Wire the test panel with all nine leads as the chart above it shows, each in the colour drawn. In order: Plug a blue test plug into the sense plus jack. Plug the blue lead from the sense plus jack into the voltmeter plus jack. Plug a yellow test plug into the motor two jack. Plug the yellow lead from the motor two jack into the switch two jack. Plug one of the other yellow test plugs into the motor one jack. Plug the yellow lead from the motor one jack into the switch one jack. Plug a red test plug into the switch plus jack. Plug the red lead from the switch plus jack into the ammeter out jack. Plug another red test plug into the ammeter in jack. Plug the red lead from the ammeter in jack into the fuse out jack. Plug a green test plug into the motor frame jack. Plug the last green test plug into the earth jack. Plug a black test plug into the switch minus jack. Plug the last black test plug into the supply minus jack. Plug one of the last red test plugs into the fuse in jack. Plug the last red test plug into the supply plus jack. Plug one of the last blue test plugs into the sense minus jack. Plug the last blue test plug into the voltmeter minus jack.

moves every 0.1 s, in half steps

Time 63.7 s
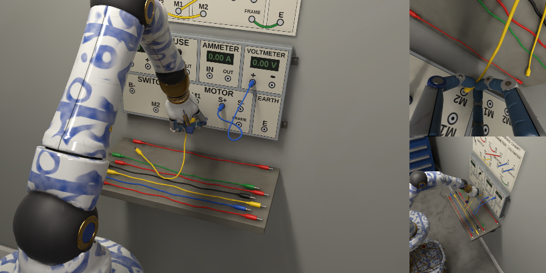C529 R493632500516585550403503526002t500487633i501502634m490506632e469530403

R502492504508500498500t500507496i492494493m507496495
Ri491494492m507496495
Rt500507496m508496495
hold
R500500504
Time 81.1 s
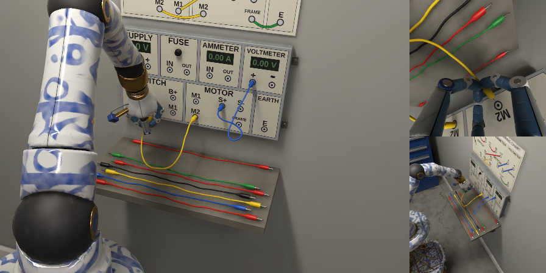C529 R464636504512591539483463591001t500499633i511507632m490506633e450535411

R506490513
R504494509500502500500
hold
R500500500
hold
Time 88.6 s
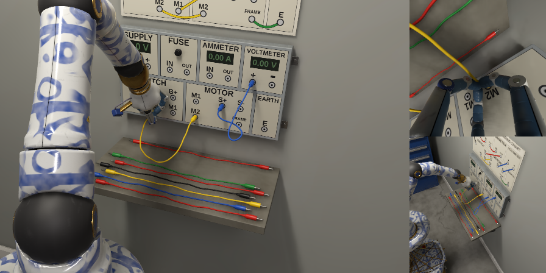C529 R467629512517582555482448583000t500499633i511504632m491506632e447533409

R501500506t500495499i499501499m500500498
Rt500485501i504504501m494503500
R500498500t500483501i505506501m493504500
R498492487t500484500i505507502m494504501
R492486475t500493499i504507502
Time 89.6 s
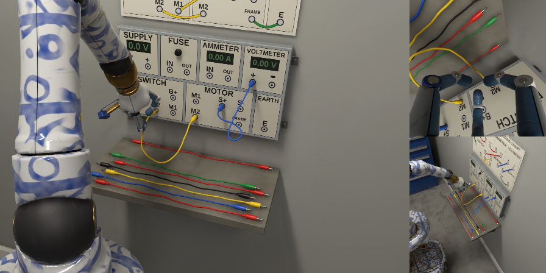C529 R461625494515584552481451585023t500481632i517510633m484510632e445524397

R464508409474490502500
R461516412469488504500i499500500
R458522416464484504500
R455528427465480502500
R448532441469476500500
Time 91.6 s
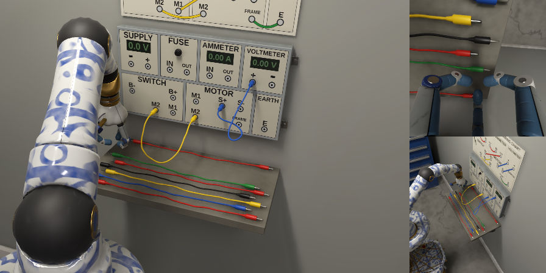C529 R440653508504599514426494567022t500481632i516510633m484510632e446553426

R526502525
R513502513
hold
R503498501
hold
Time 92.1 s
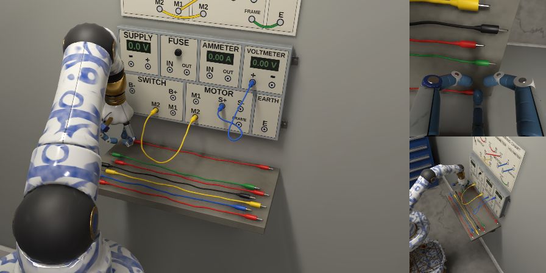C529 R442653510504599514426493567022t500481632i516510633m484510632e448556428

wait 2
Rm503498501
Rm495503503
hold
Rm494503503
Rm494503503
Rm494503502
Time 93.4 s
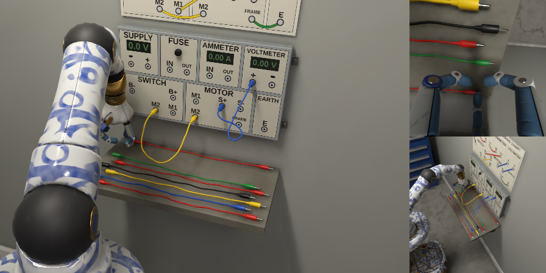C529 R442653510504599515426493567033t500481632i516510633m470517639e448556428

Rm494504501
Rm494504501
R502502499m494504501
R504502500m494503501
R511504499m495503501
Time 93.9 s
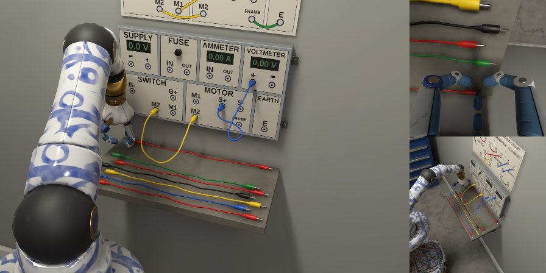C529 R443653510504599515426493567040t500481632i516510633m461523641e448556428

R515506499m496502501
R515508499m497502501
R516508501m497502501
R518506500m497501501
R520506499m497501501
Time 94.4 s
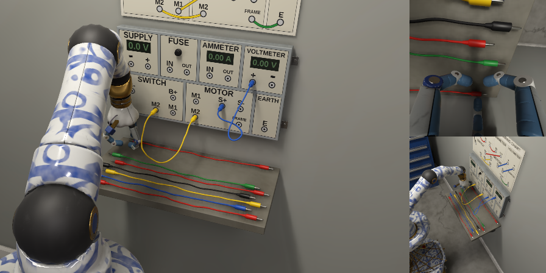C529 R447655510504599514426493567044t500481632i516510633m456526643e451556428

R518508500498500501500m498501501
R518508500m498502501
R518508500m498502501
R515506499m498501501
R511504499m497501501
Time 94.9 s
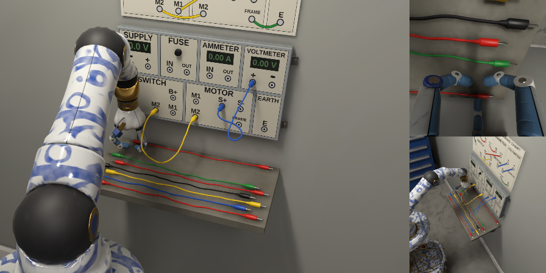C529 R451657510504599514426494567046t500481632i516510633m453528644e453557429

R506502499m497501501
R504500500
Rm497502500
R500500500m497502500
hold
Rm498501501
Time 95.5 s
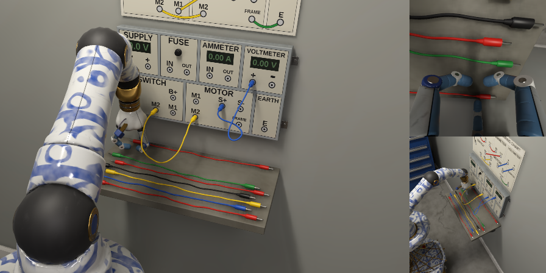C529 R452658510504599514426494567050t500481632i516510633m447530645e454558429

R501500502
R502500504497500499500m499501501
R503502505496500500500m498501500
R502504508496500500500m498502500
R502504508496500502500m497501500
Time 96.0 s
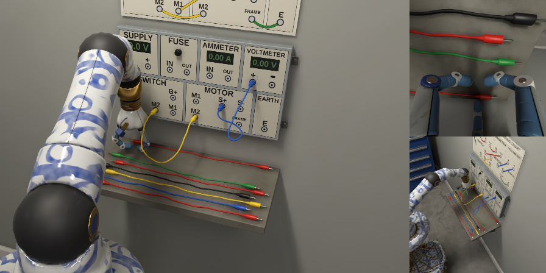C529 R453658512504599511426496567052t500481632i516510633m445532646e454560430

R503504510496500502500m498501500
R503508510496500502500m498501500
R502510508496500500500
R501512502
R499512498m499501500
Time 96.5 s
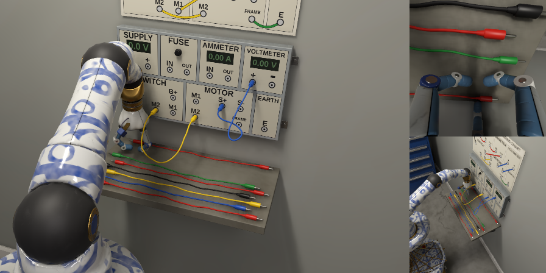C529 R453661513503600508426497567054t500481632i516510633m443533646e454566433

R498510492496500502500
R495504485495500503500
R493498477491500504500
R491492473488500504500
R492494470
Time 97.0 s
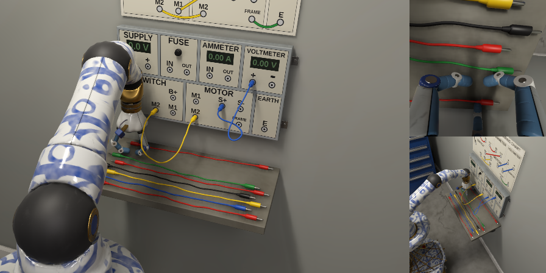C529 R451661508501600501426500568054t500481632i516510633m442534646e455565432

R489496470494500501500
R489498465
R490500467
R491500469
R490498471m501499501
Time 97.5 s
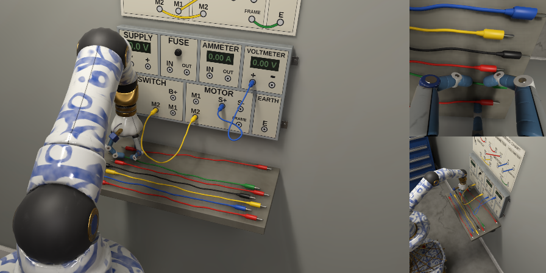C529 R449661500501600500426501568055t500481632i516510633m441534646e454558429

R493500477
R495500485
R496500493
Rm503499500
Rm504499500
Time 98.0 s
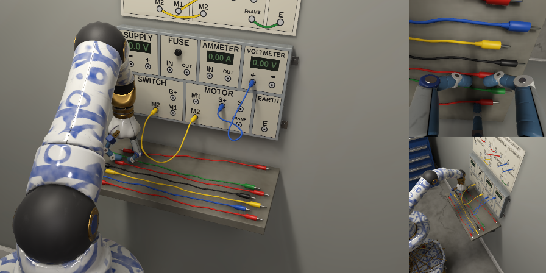C529 R448660497501600500426501568055t500481632i516510633m441534647e453555427

hold
Rm503499500
Rm502500501
Rm501500501
Rt500489502m502498500
R502498499t500492500m507495500
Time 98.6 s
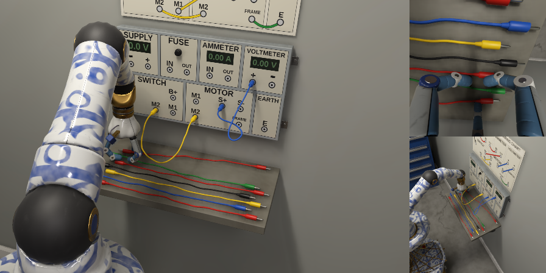C529 R448660497501600500426501568055t500479633i516510633m443533647e453555427

R502494499t500498500m510494500
R500486500t500503499m510494500
R499482498m510494500
R498480496500496500500m510494500
R497480495501492502500t500494502m510494496
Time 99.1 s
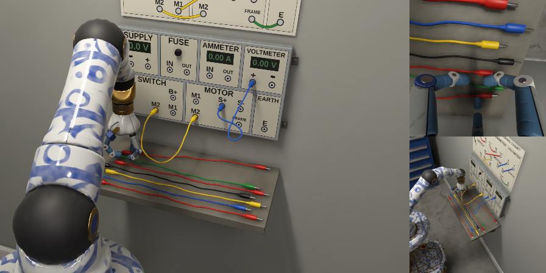C529 R448657497501600500426501567045t500476633i516510633m457524647e454553426

R495482494501490502500t500488504m511494492
R495488494501486502500m511494489
R494494492500482500500m511494489
R492496488501480502500m510495493
R491498487501480502500m509495497
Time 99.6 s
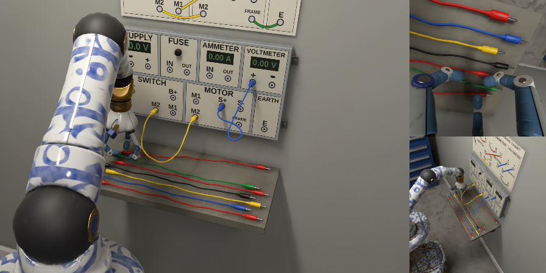C529 R446654495499600500417499556040t500464637i516510633m474515633e455550424

R492498488501480502500m505497499
R490500489501480502500m504497500
R492500488501480502500m504497500
R492498488501480502500t500504498i499499499m501499499
R492498488501480502500t500507495i496497498m503498498
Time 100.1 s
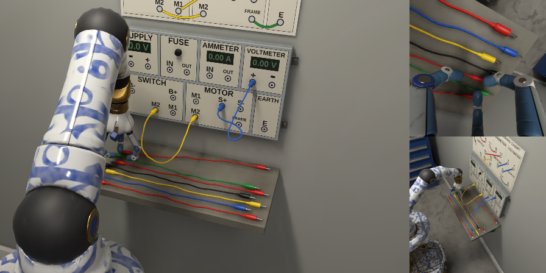C529 R444654492498600501409497542035t500464637i516510633m481511633e456547422

R492500488501480502500t500507496i501500500m502499500
R492500488501480502500t500509498i501500501
R492498488501478502500t500509500i502501501
R493498490503480501500t500506500
R492498488503480501500t500505500
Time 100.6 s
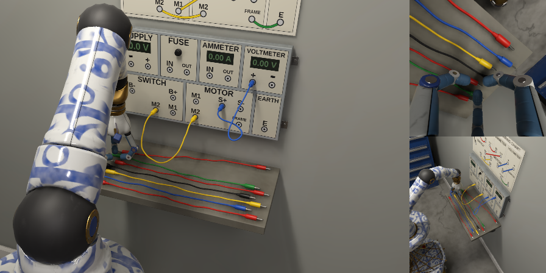C529 R442654489496600502403495522024t500478633i516509632m483509632e458545421

R492500488501480502500t500501499i497499499m503498499
R492500488500480500500t500501500i501500500m501500500
R493498490500480500500t500501500i501500500
R491498491501484502500m499501500
R495498494501488502500
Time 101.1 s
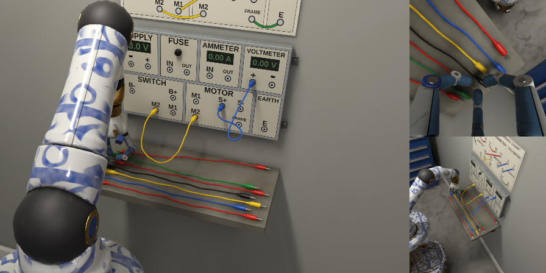C529 R439654486494600502400494505022t500480632i517509632m484509632e459544419

R497500495501490502500m499500500
R497500495
R498500496500496500500
hold
hold
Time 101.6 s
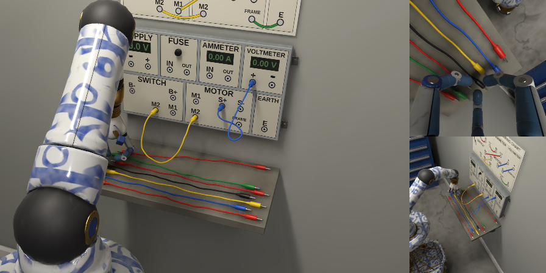C529 R439654485494600502400494500022t500481633i517509632m484509632e459543419

hold
R505504497498500501500
R513510494
R518518491496500502500
R521526489496500502500
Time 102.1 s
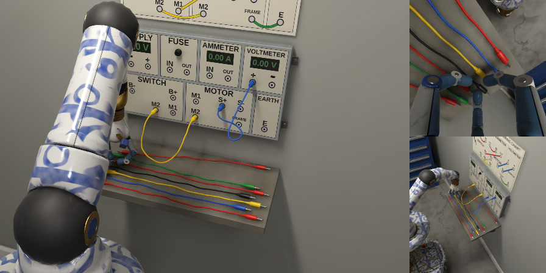C529 R441657484493600500400493500022t500481633i517509632m484509632e461544419

R519530488496500502500
R515532490
R508526494
R504520498
R500512500
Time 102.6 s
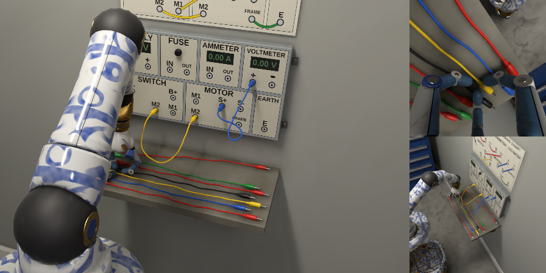C529 R444663482492600499400492500022t500481633i517509632m484509632e463547422

R500506500
hold
R500502500498500501500
Rt500500501m500501501e492502502
hold
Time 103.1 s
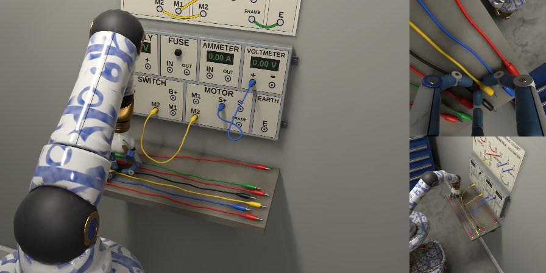C529 R444664482492600498400492500022t500481632i517509632m484510633e463548422

hold
hold
Rt500502501i498499500m502498500
Rt500504501i496498500m504497500
R498502501i496498500m505497500
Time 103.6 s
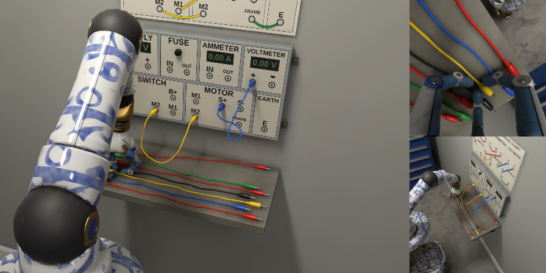C529 R444664482492600498400492500017t500484632i515508633m486508633e462548422

Rt500504500i496498500m505497499
R497502499t500504500i495498500m505497499
Ri500501500m500500499
Rt500504500i500501499
Rt500504500
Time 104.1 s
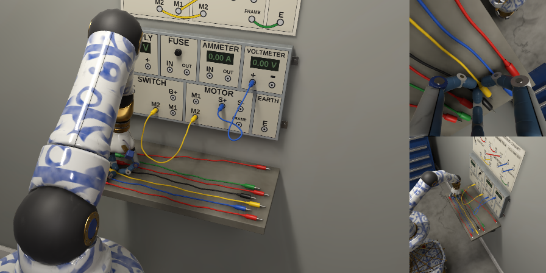C529 R444664482492600498400492500011t500490632i514508633m487507632e462548422

Rt500504500
Rt500504501
Rt500504500
Rt500504500
Rt500505500
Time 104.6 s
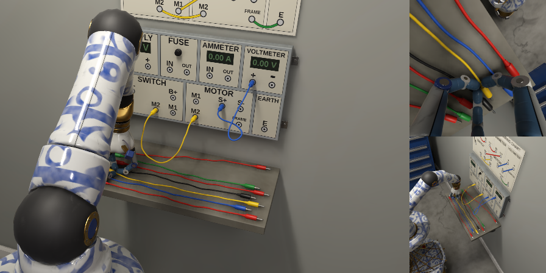C529 R444664482492600498400492500007t500496632i513508632m487507632e462548422

hold
Rt500501499i497497498m503499499
Rt500503497i493495496m507496497
Rt500505496i491494495m509495495
Ri492495495
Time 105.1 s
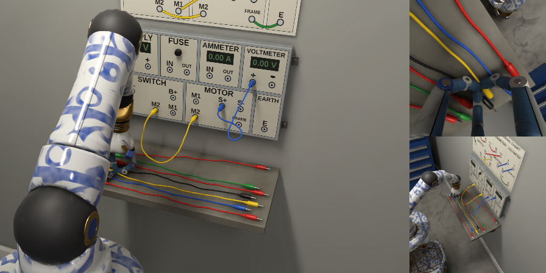C529 R444664482492600498400492500000t500499631i510507631m491505631e462548422

R500500500t500503498i496497497m504498498
Rt500501499i498498499m502499499
R500502500
Rm502499499
R500502500t500502499
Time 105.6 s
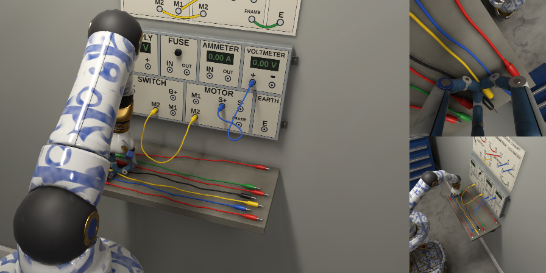C529 R444664482492600498400492500001t500498631i510506632m490505631e462548422

Rt500503499i497498498m503498499
Rt500503498i496497497m504498498
Rt500504498i495497497m505497498
Rt500504497i494496496m506497497
R500500500t500505497m507496496
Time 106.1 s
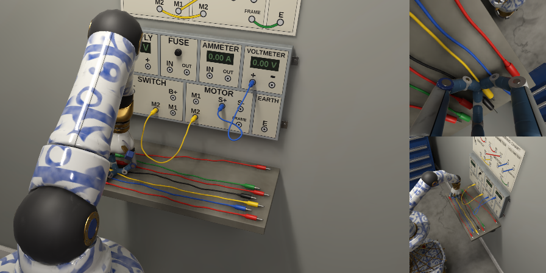C529 R444664482492600499400492500000t500499632i510506632m491505631e462548422

R500496500i493496495
R501488497
R504476489504506498500t500503498i496497497m505497497
R507466474505512497500t500502499i498498499m503498499
R513462454509518496500
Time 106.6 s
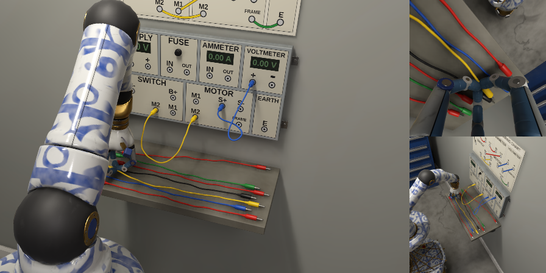C529 R444660480493600501400493504000t500499632i509506632m490505632e461543418

R519464439513524494500
R526470436513532494500t500503498i496497497m504498498
R532478439512536496500t500504497m505497497
R539486454509538500500t500505497i495496496m506497496
R543492465507538501500t500505496i494496495m507496495
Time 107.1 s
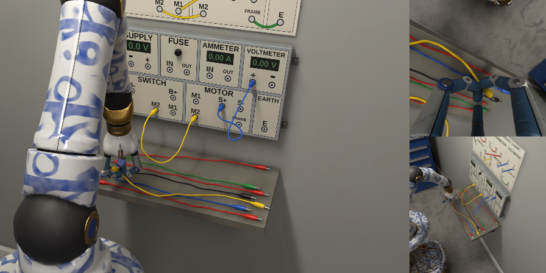C529 R452653465499599513405494531000t500499632i510506632m490505632e459529403

R547496472507540501500t500506496i493495495
R547496474505540502500t500505497i494496496m507496496
R548490476505540502500t500505496i493495495m507496495
R547484479504538504500i494496496m507496496
R547476479504538504500t500503498i497497498m504497498
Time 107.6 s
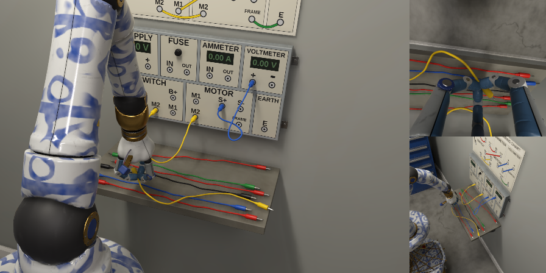C529 R465650458502598519424489564000t500499632i509506632m491505632e459524396

R551468481503540505500i498498498m503498498
R549456482503540505500
R547446486504538507500i497498498m504498498
R544428489505538506500
R541416497507536505500
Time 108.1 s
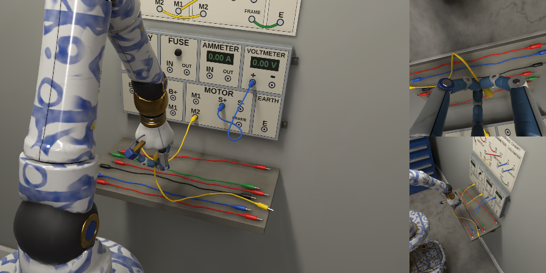C529 R478635455504597523452482586000t500499633i510506633m490506632e460519384

R536416514509534504500i495497497m505497497
R535430534511532504500t500505497i495496496m506496496
R536454563514528502500t500505496i494496495m507496495
R535474583518524500500t500504497i495496496m506497496
R533492593517520498500i496497497m505497497
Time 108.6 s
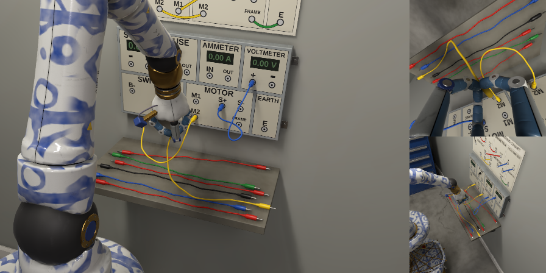C529 R486622467508595531474472592000t500499632i509506632m491506632e460518382

R529500595514516497500t500504497i495496496m506497496
R527506587511510499500t500505497i494496496m507496496
R523508578508506498500t500506496i493495495m507496495
R520508564i493495494m508495494
R515510553t500506495
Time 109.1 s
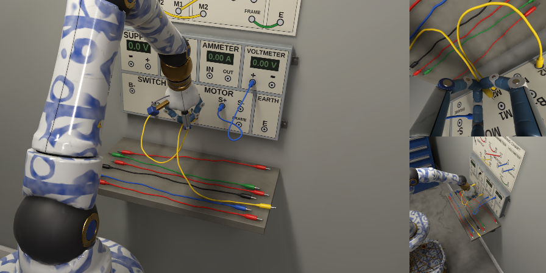C529 R493623488513592537482465592000t500499633i509506632m491506632e463525397

R512508537t500505496i494496495m507496496
R508504525t500506496i493495495m508495495
R502502513t500504497i495497497m505497497
Rt500503498i497497498m504498498
R500500500503500501500
